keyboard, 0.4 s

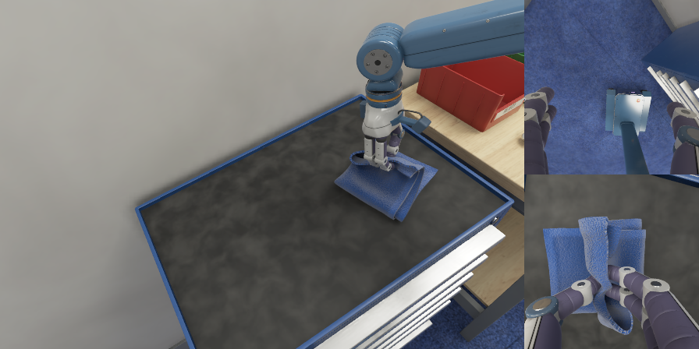R 182 537 462, 12 98 -14, -69 -2 -73, 0, tips 0 -19 144, 12 -1 145, -12 -2 144. L -249 369 -249, 0 100 0, 26 0 97, 126, tips 0 75 145, 12 -74 147, -12 -74 147. Camera 1584, -10 76 65, 99 13 0

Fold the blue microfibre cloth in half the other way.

R> d1 f1 w1 x1
